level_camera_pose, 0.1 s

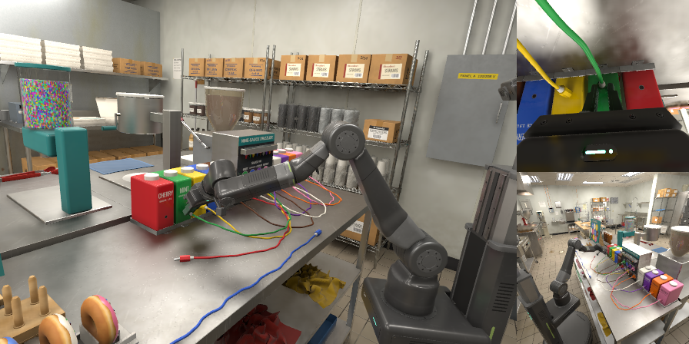R -209 406 984, -54 73 42, -62 0 -79, 16. Base. Camera 471, 2 25 97, 100 -7 0
R448602496446573542438500421016 B500500500

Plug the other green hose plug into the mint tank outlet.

R444601499444571544438500421000 B500500501
